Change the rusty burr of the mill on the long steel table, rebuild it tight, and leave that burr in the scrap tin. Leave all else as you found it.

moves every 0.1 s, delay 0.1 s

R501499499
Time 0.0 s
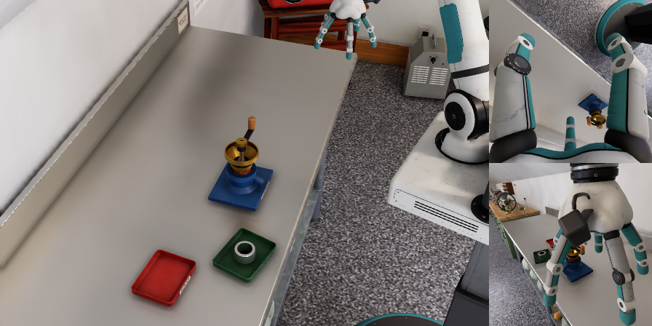C541 R577751679500600500445500417158t500410647i585472647m553573647r447573647l415472647e614647593

B504503500
B513511500
B524520500
B531526500
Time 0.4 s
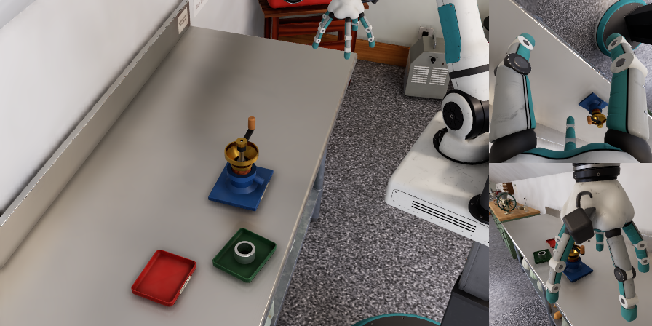C541 R575750679500600500445500417158t500410647i585472647m553573647r447573647l415472647e611647593

B530525500
B522518500
B510508500
hold
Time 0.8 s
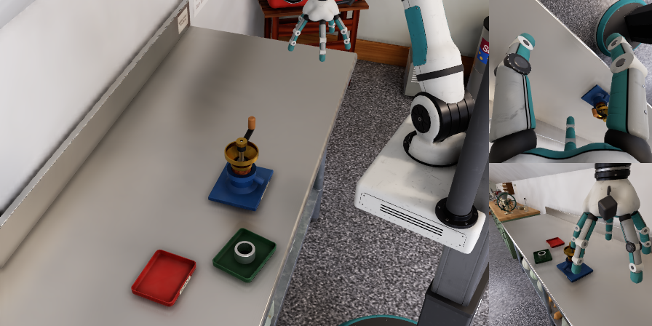C541 R557751676501600500445500417158t500410647i585472647m553573647r447573647l415472647e596647591

hold
hold
hold
hold
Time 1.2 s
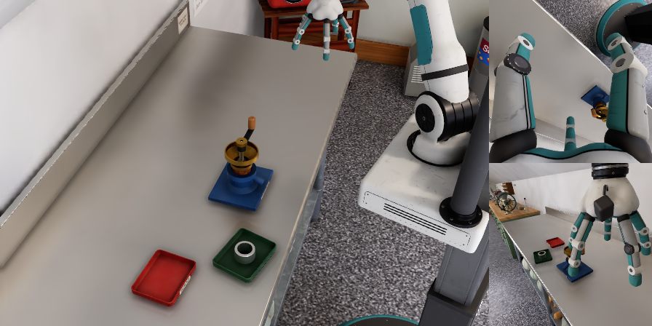C541 R560750677500600500445500417158t500410647i585472647m553573647r447573647l415472647e596647591

hold
hold
hold
hold
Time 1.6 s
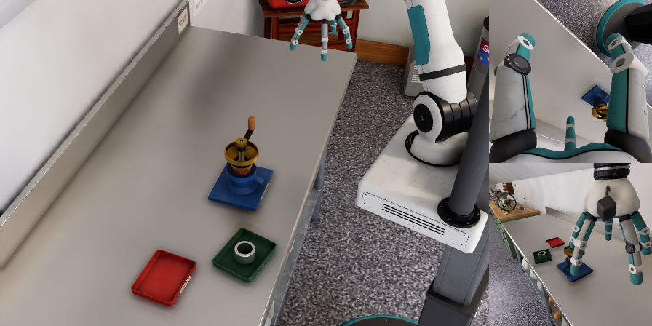C541 R559751677500600500445500417158t500410647i585472647m553573647r447573647l415472647e596647591

R497500495500508500500t500502500i498501500m499499500r501499500l502501500
R493501490500516500500t500505500i495502500m497496500r503496500l505502500
R488501484500521500500t500508500i492503500m495493500r505493500l508503500
R485501480500524500500t500510500i491503500m494492500r506492500l509503500
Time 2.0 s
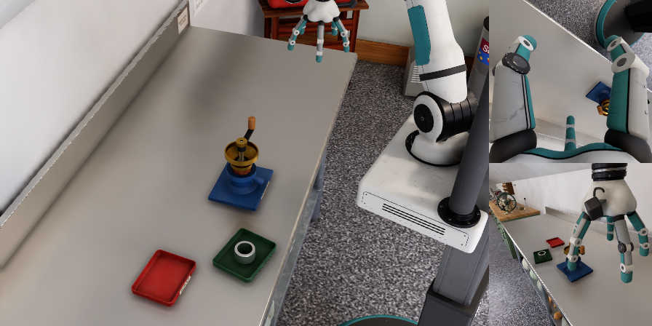C541 R557751674500600500432500426156t500414647i581474647m550570647r449570647l419474647e595647590

R483503477500528500500t500510500i491503500m494492500r506492500l509503500
R481504476500531500500t500507500i491503500m494492500r506492500l509503500
R480503475500534500500t500505500i490503500m494492500r506492500l510503500
R480503475500536500500t500505500i490503500m494491500r506491500l510503500
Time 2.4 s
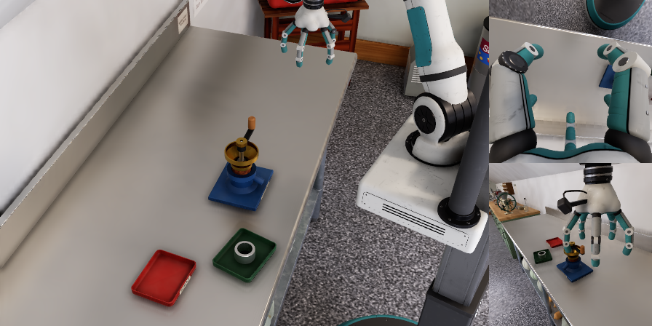C541 R549753665500600500408500461131t500426647i570477647m543559647r457559647l430477647e593645586

R481503475500538501500t500506500i490503500m494491500r506491500l510503500
R481504475500540501500t500507500i490503500m494491500r506491500l510503500
R481504475500542500500t500508500i489503500m493491500r507491500l511503500
R480504475500544500500t500508500i489504500m493491500r507491500l511504500
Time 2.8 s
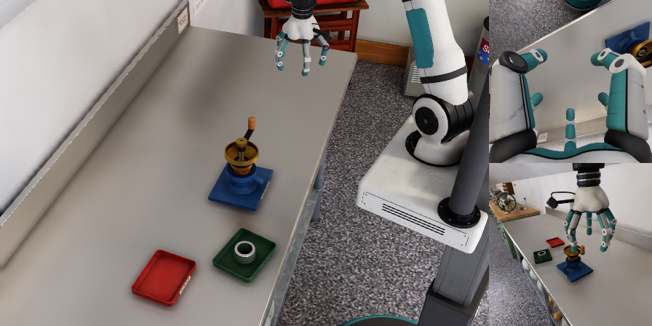C541 R540755654500600500402500518109t500433647i558481647m535549647r464549647l442481647e591643581

R480504475500545500500t500509500i489504500m493491500r507491500l511504500
R481504476500546501500t500509500i489504500m493491500r507491500l511504500
R482503477500546501500t500508500i489503500m493491500r507491500l511503500
R482503476499546500500t500509500i489503500m493490500r507490500l511503500
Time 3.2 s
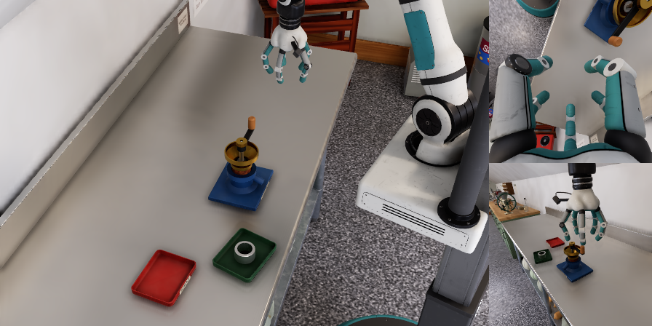C541 R531757644500600501434500575083t500445647i544486647m527538647r473538647l456486647e588642577

R482504476499545500500t500510500i489503500m493490500r507490500l511504500
R482505477500545501500t500511500i494502500m497495500r503495500l506502500
R482505477500546501500t500511499i494502499m497495499r503495499l506502499
R482504476500546500500t500511499
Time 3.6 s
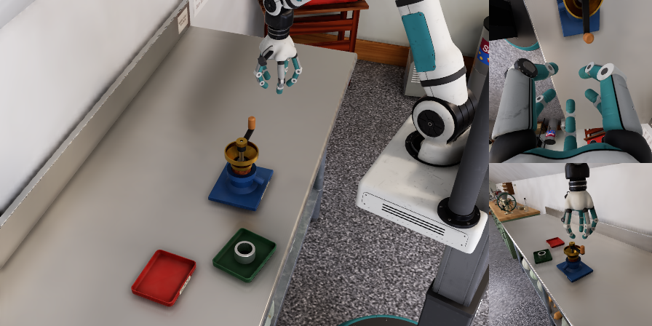C541 R523759634500600500495500600060t500457647i534489647m521528647r479528647l466489647e585642574

R481505476500546500500t500506500
R481505476500545501500t500505500m499499500r501499500
R481505476500544501500t500501499i498501499m498498499r502498499l502501499
R481505476500542500500t500506498i490503497m494492497r506492497l510503497
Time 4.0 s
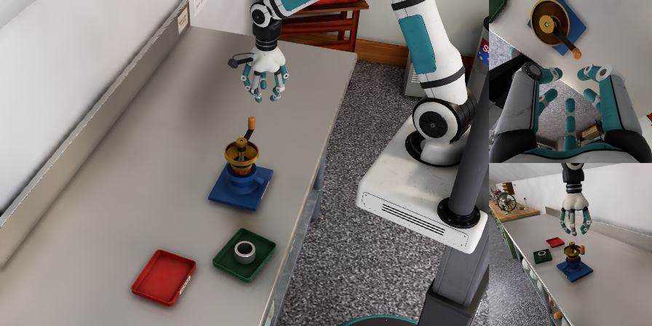C541 R514761623500600500558500581050t500466647i531490646m519526646r481526646l469490646e582642571

R481506476500540500500t500502500i500500501m500500501r500501500l500500501
R481506476500538501500t500503500i496501499m498497499r503497499l504501499
R482506476500536501500t500499502i505499502m503504502r497504502l495499502
R482507477500533501500t500499501m502503501
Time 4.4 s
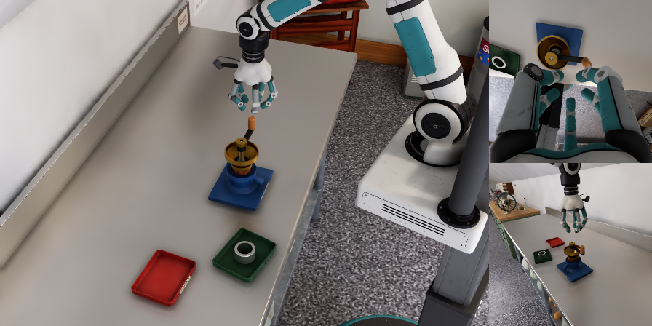C541 R505764613500600500593500536042t500469646i526491645m516522646r484523645l474491645e577643568

R483508478500530500500i504499501l496499501
R485508480499527500500
R489509486499524501500
R494508492500520501500
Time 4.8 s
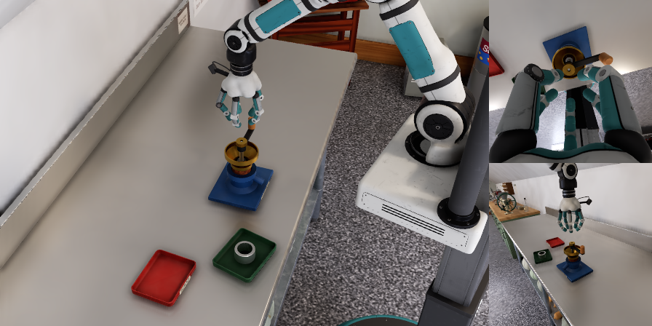C541 R498768603501600500600499493048t500468647i530490647m518525647r481526647l470490647e572645566

R498505496500513500500
hold
hold
hold
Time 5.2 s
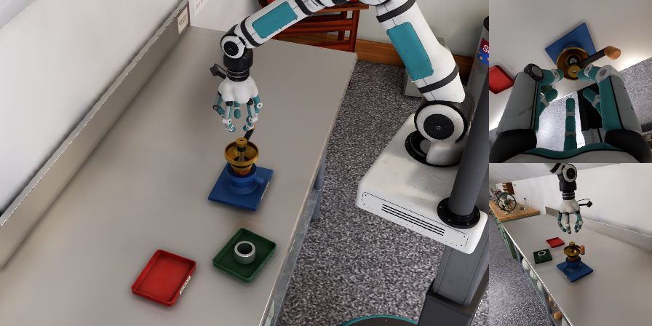C541 R496770602500600500598499478048t500468647i531490647m518525647r481526647l469490647e570647566

R502499500
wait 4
R502498500
R503498501
hold
hold
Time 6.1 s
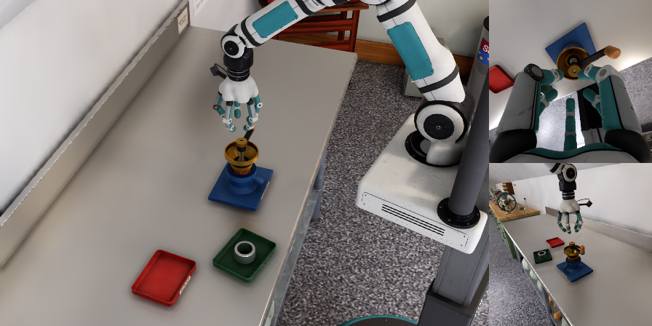C541 R497770602500600500598500478048t500468647i531490647m518525647r481526647l469490647e570646566

R502499500
hold
R503502501
R505511502500502501500
R506521503500503501500
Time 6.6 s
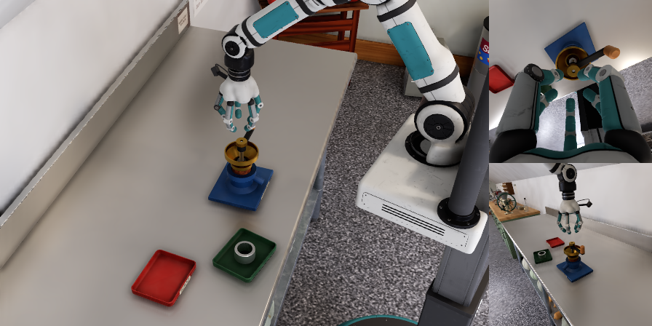C541 R497771602500600500597500478048t500468647i531490647m518525647r481526647l469490647e570646566

R505528503500503500500
R504531502
R503527501
R502521500
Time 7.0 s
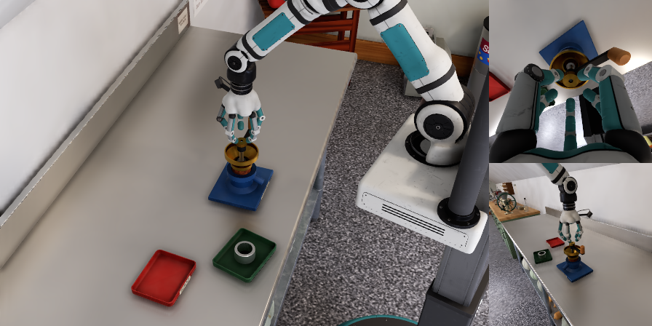C541 R499783603500600500597499474048t500468647i531490647m518525647r481526647l469490647e566650569

R502515500
R502509500
hold
hold
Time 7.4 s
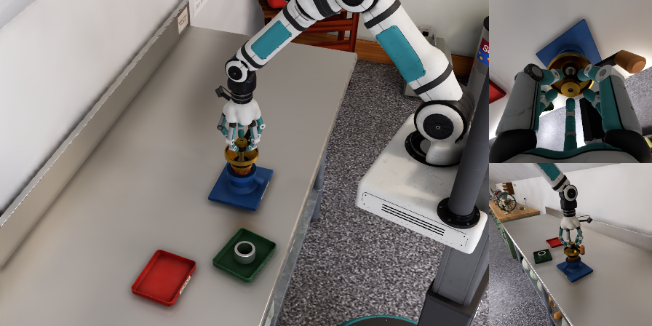C541 R499789603500600500597500474048t500468647i531490647m518525647r481526647l469490647e563654571

hold
R501499500t500503500i497501500m498498500r502497500l503501500
Rt500507500i494502500m496495500r504495500l506502500
Rt500505500i491503500m497496500l509503500
Rt500506500i495501500m497495500r503495500l505501500
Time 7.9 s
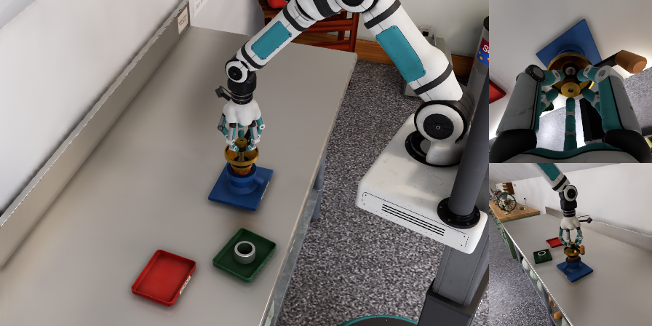C541 R499789603500600500597500474042t500471647i528491647m517524647r483524647l472491647e563654571

Rt500505500i495502500m497495500r503495500l505501500
Rt500502499i497501499m498497499r502498499l503501499
Rt500507496i488504495m494491495r507491495l511504495
Rt500511494i484505491m491488492r509488492l515505492
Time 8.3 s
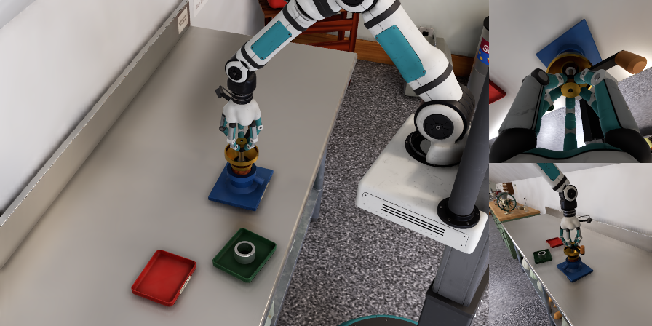C541 R499789603500600500597500474030t500477647i523493647m514519647r486518647l478493647e563654571

Rt500511495i484505491m491488492r509488492l515505492
Rt500511495i483505491m491488492r509488492l515505492
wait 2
R502498500500495500500
R502498500500490500500t500510495
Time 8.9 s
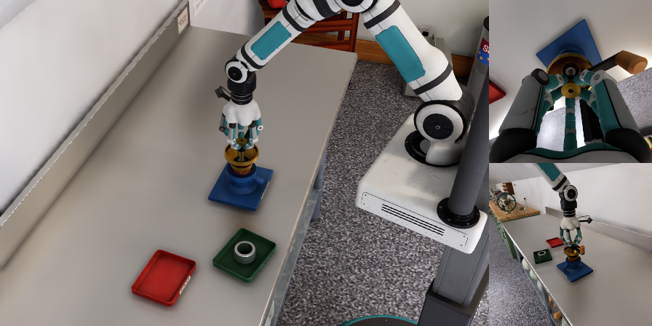C541 R499789603500600500597500474026t500479646i521494646m513517645r488516645l481494645e563654571

R502498500500487500500
R502498500500486500500
R502498500500484500500
R502498501500482500500
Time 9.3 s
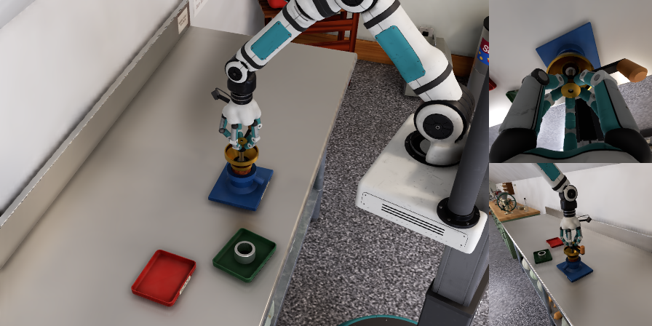C541 R499789603500600500600500492026t500479646i521494646m512517645r488516645l481494645e563654571

R502498501500476500500i483503491m492488493r509490493l514505492
R502498500500469500500
R502498500500459500500r510490493
R501498501500450500500
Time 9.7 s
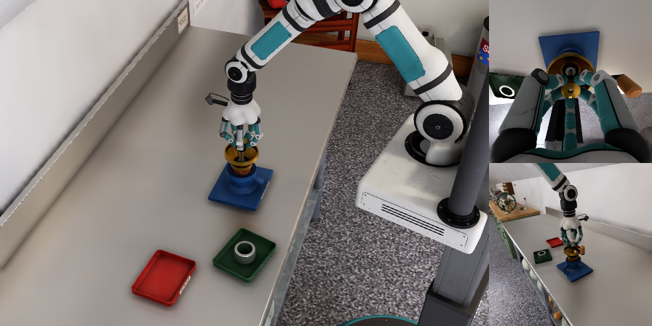C541 R499789603500600500598500521026t500479646i521494646m512517645r488516645l481494645e563654571

R501498501500447500500i482503491r510489492l515505492
R501498500499446500500t500512494i480504489m490486491r511486491l517506490
R501498500499446500500t500514493i478505487m489484489r512485489l519507488
R501498501500446500500i477505486m488483488r513484488l520506487
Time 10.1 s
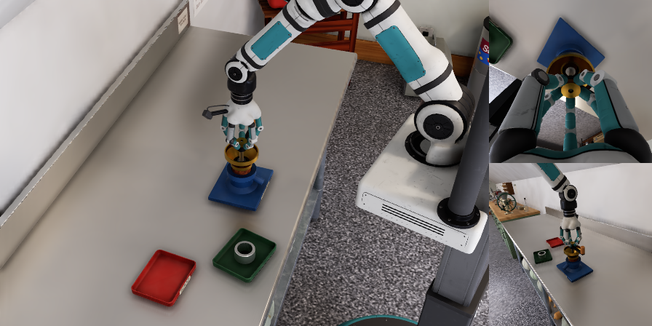C541 R499789603500600500551500586026t500479646i521494646m513517646r488517645l481494645e563654571

R501498500500446501500i477505487l520506488
R501498500500446501500i478505487m489484489
R501498500500446500500
R501498500500446500500
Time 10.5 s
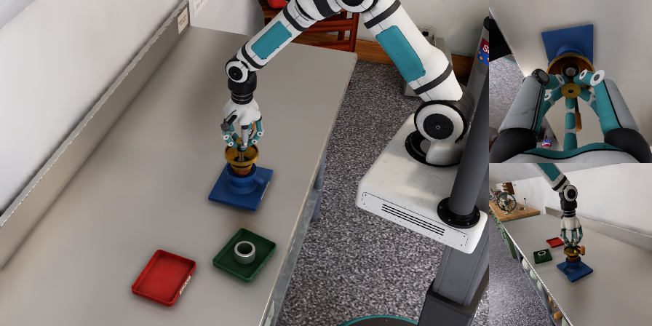C541 R499789603500600500475500597026t500479645i521494646m512517645r488516645l481494645e563654571

R501498500500446500500
R501498500500446500500
R501498500500445500500t500513493r513485489l519506489
R501498500500446500500
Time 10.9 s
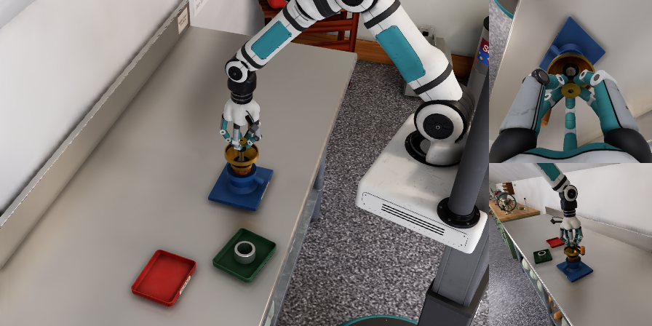C541 R499789603500600500413500549026t500479646i521494646m512517645r488516645l481494645e563654571

R501498499500446500500
R501498499500446500500
R502498499500446500500
R502498499500446500500
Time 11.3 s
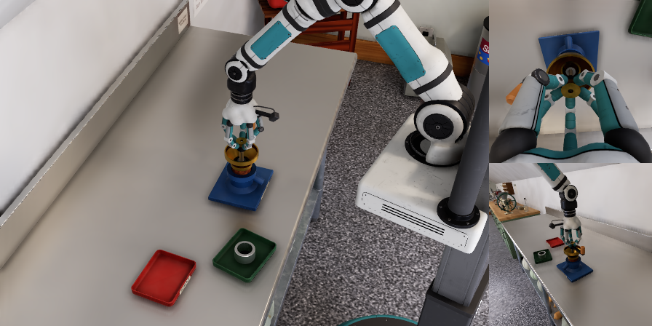C541 R498789603500600500404500472026t500479646i521494646m512517645r488516645l481494645e563654571

R502498499500446500500
R502498499500446500500
R502498499500446500500
R502498500500446500500
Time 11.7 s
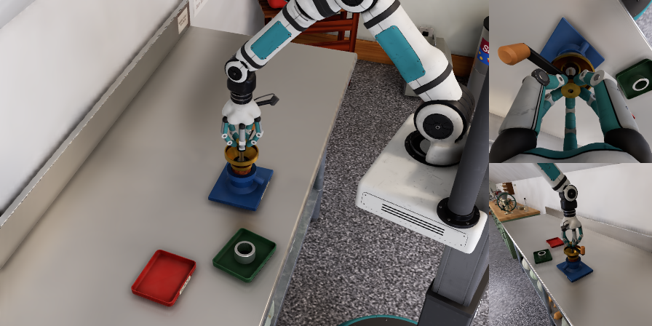C541 R498789603500600500453500412026t500479646i521494646m512517645r488516645l481494645e563654571

R502498500500446500500
R502498500500446500500
R502498500500450500500
R502498500500456500500
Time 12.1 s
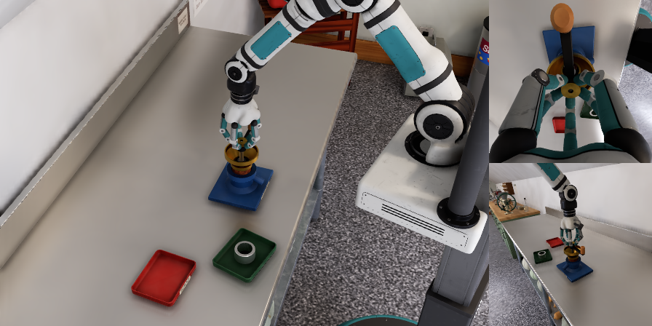C541 R498789603500600500531500405026t500479646i521494646m512517645r488516645l481494645e563654571

R502498500500466500500i478504487m489485490r514486489
R502498500500475500500
R502498500500486500500t500509495i482502491m492489493r511490492l515504492
Rt500508496i484502492m493490494r509491493l513504493
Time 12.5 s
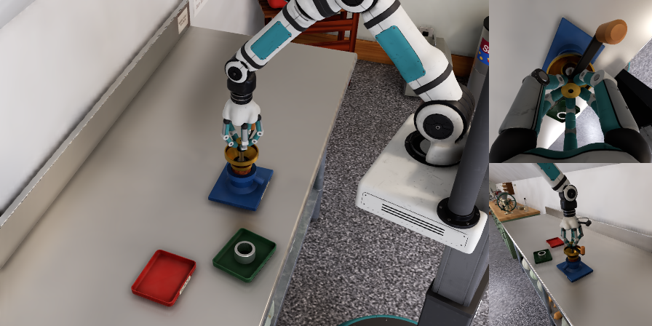C541 R498789603500600500574500433026t500479646i521494646m513517645r488517645l481494645e563654570

hold
Ri483503491r509490493l514504492
Rt500508496i485503492m493491495r508491494l512503493
Rt500503499i494501497m497496498r503496498l505501498
R502498500500502500500t500499500i501500500m500500499r500501500l500500501
R502498501500508500500m500501500l499500500
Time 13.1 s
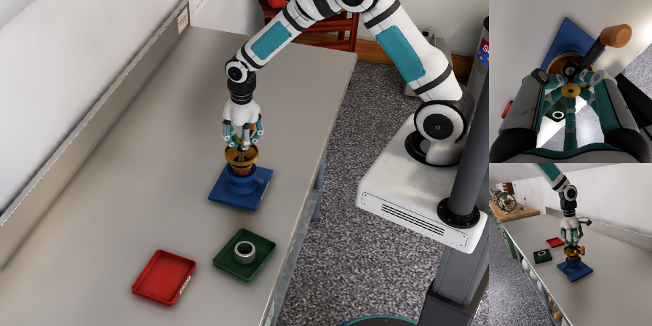C541 R499789603500600500577500436027t500478646i521493646m513517646r488517645l481494645e563654570

R502499501500516500500m500501500r500501500
R502499500500530500500t500500499i500500499m500501500l500500499
R502499500500544500500t500498500i502499500m501502500r499501500l499499500
R501499500500551500500t500496500i504499500m502503500r497503500l497498500
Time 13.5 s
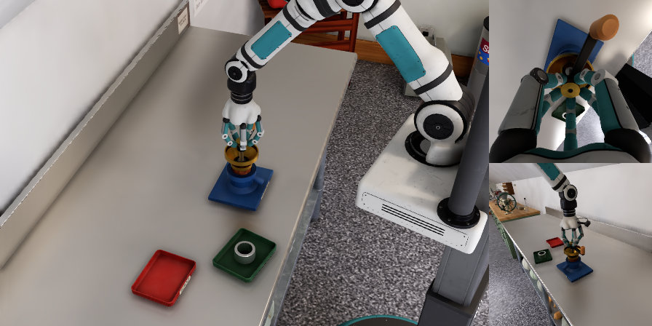C541 R499789603500600500559500419030t500476646i522492646m514518646r488519646l478494646e563653570

R501499500500553501500m502502500l497498499
R502499500500554501500m501502500
R502499501500554500500t500499500i502499500m501502500r498502500l497499500
R501499501500554500500l498499501
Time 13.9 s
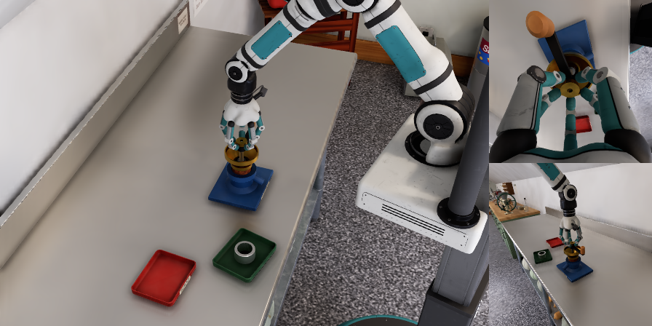C541 R499789603500600500485500401037t500473646i526491646m516521646r485521646l475492645e563653570

R501499500500554500500t500499500i501500500r499501500l498499501
R502499500500554500500m501501501r499501501
R502499500500554500500t500499501
R501499500500553501500
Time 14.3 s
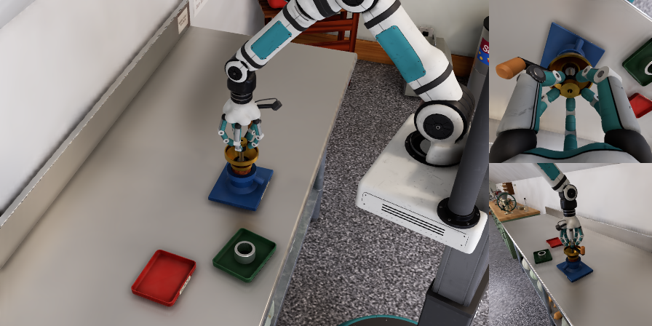C541 R499789603500600500419501442040t500472646i527491646m517523646r484523646l473491646e563653570

R501499500500553501500
R502499500500554500500
R502499501499554500500
R501499501500554500500
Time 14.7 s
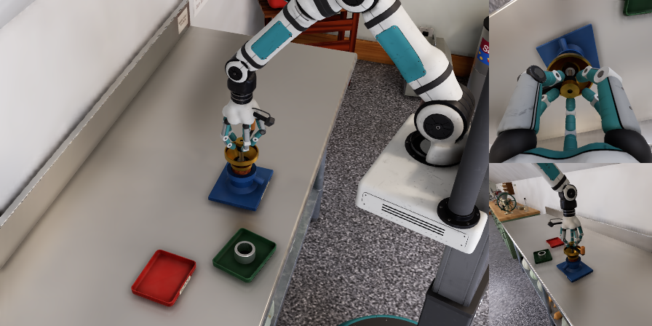C541 R499789603500600500401500517042t500471647i527491646m517523647r483523647l473491646e563653570

R501499501500554500500
R502499500500553500500
R502499500500553501500
R502499500500554501500
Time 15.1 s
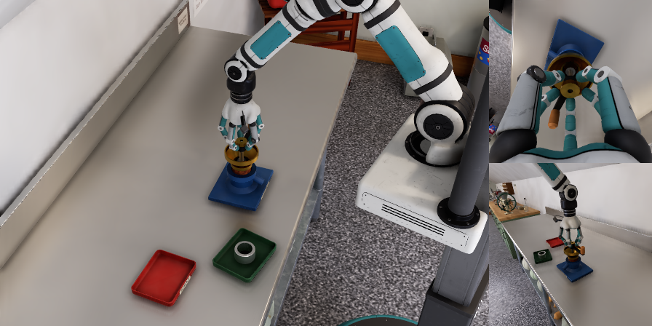C541 R498789603500600500435500576042t500471647i527491646m517523647r483523647l473491646e563654571

R502499500500554500500
R501499500500554500500
R501499500500554500500
R502499500500553500500
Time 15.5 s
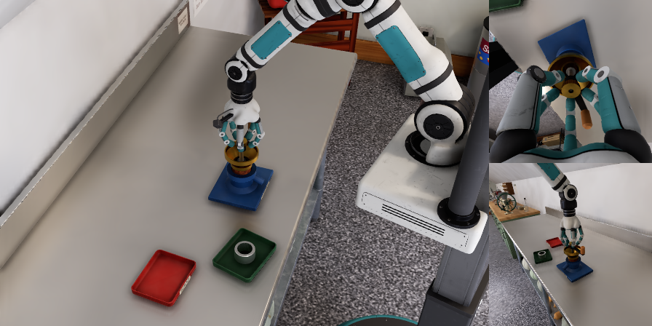C541 R499789603500600500519500598042t500471647i527491646m517523647r483523647l473491646e563654571

R502499501500553500500
R502499501500554500500
R501499500500554501500
R501499500500551501500
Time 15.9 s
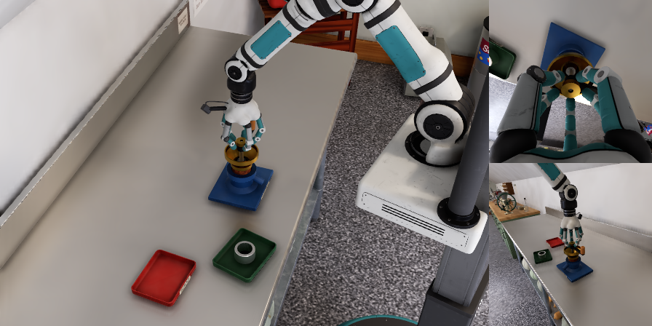C541 R499789603501600500583500555042t500471647i527491646m517523647r483523647l473491646e563654571

R502499500500546500500
R502499500500538500500
R501499500500528500500
R501499500500518500500
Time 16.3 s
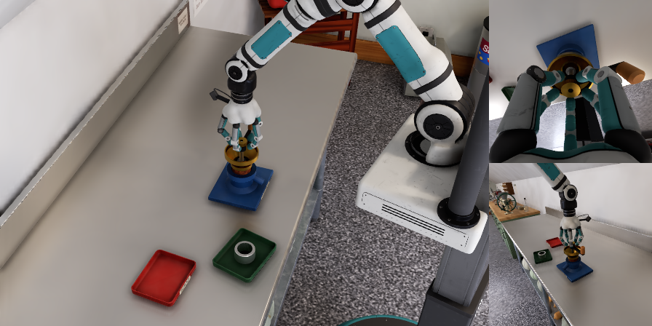C541 R499789603500600500600500491042t500471647i527491646m517523647r483523647l473491646e563653571

R502499500500508500500
hold
hold
R501499501
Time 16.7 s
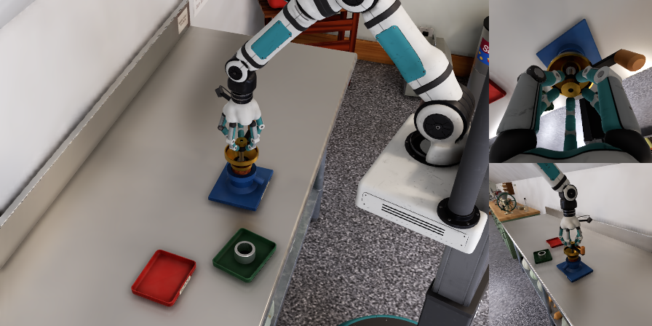C541 R499789603500600500597500475042t500471647i527491646m517523647r483523647l473491646e563653571

Rt500504500i498501501m498497500r502497500l502501501
R501499501500499500500t500506500i496501501m497496500r503496500l504501501
R502499500500497500500t500506500i495501500m497496500r503496500
R502499500500496500500t500505500i494502500m497496500r503496500l506502500
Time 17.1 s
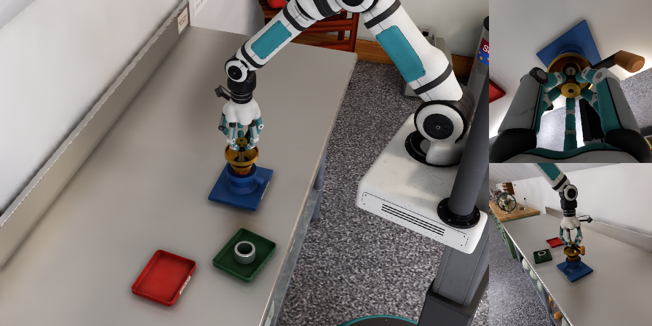C541 R499789603500600500597500476035t500475647i525492647m515521647r485521647l475492647e563654571

R502499500500493500500t500505498i493502497m496494497r504494497l507502497
R502499500500488500500t500509495i488504493m492490493r507490493l513504493
R502499500500477500500r507491494
R501499500500461500500t500506497i493502496m496495497r504496497l505503497
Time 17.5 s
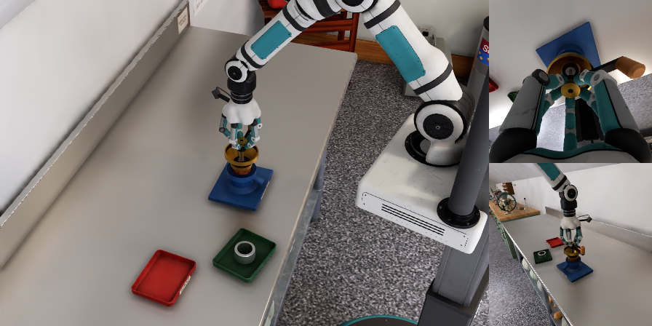C541 R499789603500600500600500491027t500478646i521494646m512517646r487517645l480493646e563654571

R501498500500451500500t500508496i490502495m495492496r507493496l508504496
R502498500500447500500t500510495i486503493m492488493r509490493l512505493
R502498500500446500500t500513493i482504490m490485490r511486490l516505490
R502498500500446500500t500514492i480505489m489483489r512485489l518506489
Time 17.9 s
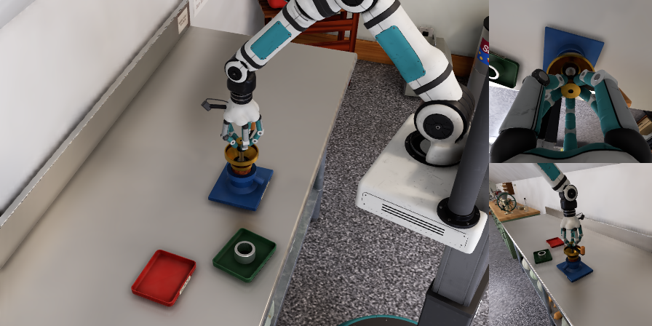C541 R499789603501600500581499558027t500479646i521494645m513517646r487517645l481494645e563654571

R501498500499447500500m488483489
R501498500499447500500t500515492i479505488m488483488r513484489
R501498500500447501500m487482488l518506489
R501498500500446501500
